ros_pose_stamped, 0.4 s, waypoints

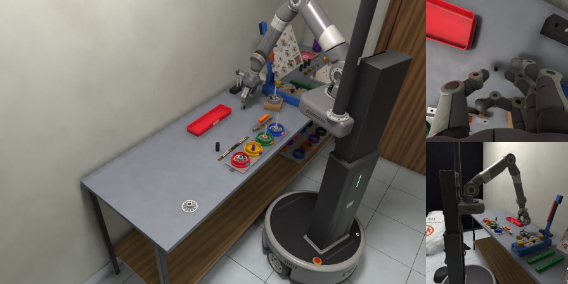R 618 115 890, 25 9 -96, 55 -83 6, 32, tips 0 -29 176, 30 37 179, 0 26 178, -30 -25 126. Base. Camera -777 1211 1949, 66 -41 -62, -53 -85 0
pose: {position: {x: 0.6179, y: 0.1154, z: 0.8898}, orientation: {x: -0.947, y: -0.292, z: -0.134, w: 0.008}}
gripper: {position: 0.0317}
thumb: {thumb_x: 0.0000, thumb_y: -0.0286, thumb_z: 0.1755}
index: {index_x: 0.0303, index_y: 0.0365, index_z: 0.1786}
middle: {middle_x: 0.0000, middle_y: 0.0264, middle_z: 0.1783}
ring: {ring_x: -0.0303, ring_y: -0.0250, ring_z: 0.1256}
base: {forward: 0.0000, left: 0.0000, turn_left: 0.000}

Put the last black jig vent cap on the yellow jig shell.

pose: {position: {x: 0.6187, y: 0.1149, z: 0.9047}, orientation: {x: -0.948, y: -0.302, z: -0.103, w: -0.001}}
gripper: {position: 0.0324}
thumb: {thumb_x: 0.0000, thumb_y: -0.0282, thumb_z: 0.1754}
index: {index_x: 0.0303, index_y: 0.1145, index_z: 0.1656}
middle: {middle_x: 0.0000, middle_y: 0.0274, middle_z: 0.1783}
ring: {ring_x: -0.0303, ring_y: 0.0970, ring_z: 0.1746}
